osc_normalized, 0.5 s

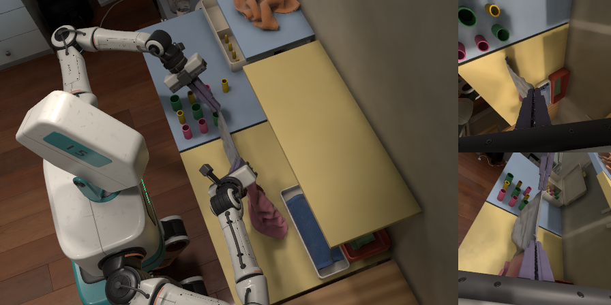R 417 36 223, 35 67 -66, 88 1 47, 3. L 418 248 225, 38 -56 -73, 88 0 47, 3. Base. Camera 267 -600 1515, 9 46 -88, 93 -35 -9

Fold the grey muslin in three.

[0.357, 0.023, 0.111, 0.002, -0.375, -0.008, 1.00, 0.354, 0.027, 0.112, -0.031, -0.372, -0.014, 0.91, 0.000, 0.000, 0.000]
